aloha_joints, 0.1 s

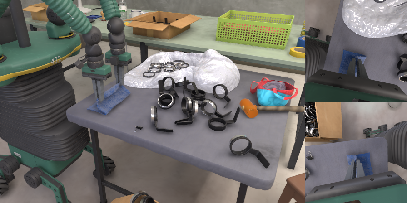R joints -2 42 34 111 -39 38 -34, 421 5 688, 1 0 -100, -100 -8 -1, 6. L joints 11 31 17 125 -21 26 -63, 411 173 688, 0 0 -100, 100 8 0, 8. Torso joints 466. Base. Camera 1071 -756 1211, -41 77 -49, 89 46 -1
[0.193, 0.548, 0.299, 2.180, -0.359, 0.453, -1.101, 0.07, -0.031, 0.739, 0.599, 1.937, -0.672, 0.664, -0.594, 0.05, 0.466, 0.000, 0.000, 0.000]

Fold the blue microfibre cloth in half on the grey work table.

[0.157, 0.569, 0.257, 2.244, -0.392, 0.369, -1.061, 0.05, -0.062, 0.750, 0.566, 1.997, -0.702, 0.593, -0.542, 0.04, 0.466, 0.000, 0.000, 0.000]
